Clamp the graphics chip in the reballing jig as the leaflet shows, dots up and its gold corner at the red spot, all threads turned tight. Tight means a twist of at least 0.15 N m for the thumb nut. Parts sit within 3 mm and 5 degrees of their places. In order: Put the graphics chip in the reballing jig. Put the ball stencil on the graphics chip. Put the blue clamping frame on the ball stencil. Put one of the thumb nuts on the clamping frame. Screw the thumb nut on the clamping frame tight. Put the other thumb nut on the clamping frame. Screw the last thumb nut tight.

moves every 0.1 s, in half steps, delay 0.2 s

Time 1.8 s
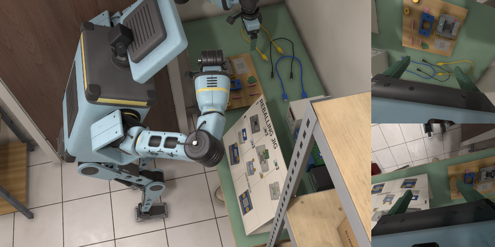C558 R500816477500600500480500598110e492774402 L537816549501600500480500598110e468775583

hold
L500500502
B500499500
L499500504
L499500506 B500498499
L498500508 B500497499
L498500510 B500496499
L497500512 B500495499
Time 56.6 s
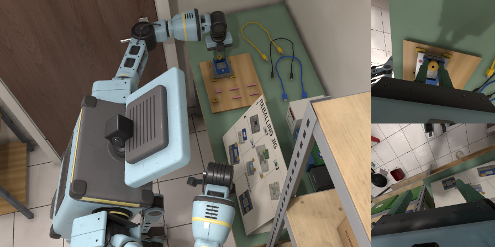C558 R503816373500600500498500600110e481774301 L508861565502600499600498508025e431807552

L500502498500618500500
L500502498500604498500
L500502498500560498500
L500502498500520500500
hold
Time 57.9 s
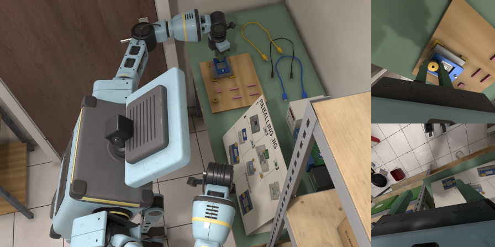C558 R503816373500600500498500600110e481774301 L508861565502600499549498413025e431808552

hold
L500500500500492500500
L500500500498450500500
L500500500498408500500
L500502500498386502500
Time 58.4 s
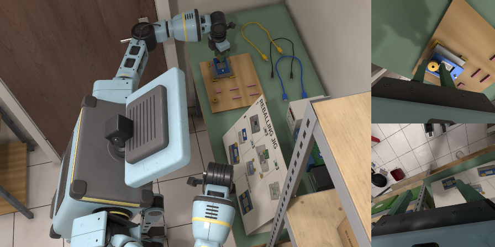C558 R503816373500600500498500600110e481774301 L508861565502600499550498414032e431808552

L500500498500382502500
L500500498500382502500
L500500500498382502500
L500500502498382500500
L500500500500382502500
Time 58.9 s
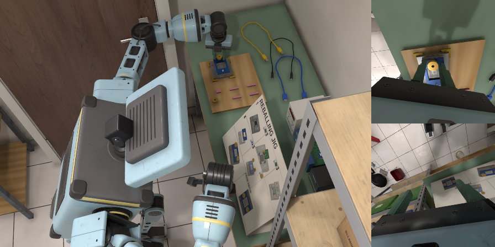C558 R503816373500600500498500600110e481774301 L508861565502600499600498505032e431809552

L500500500500382502500e500494502
L502500500498384500500
L500500500498382500500
L498502500498382502500
L500500500498382502500
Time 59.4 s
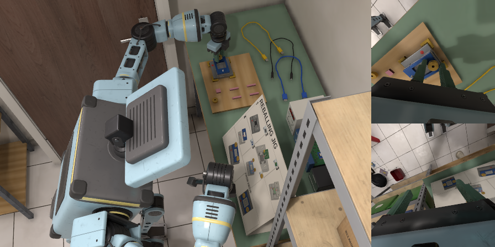C558 R503816373500600500498500600110e481774301 L508861565503600499542500591032e430808552

L502500500500382502500
L500500500500382502500
L500500500498382500500
L498500500498384500500
L500500500498382500500e500496502
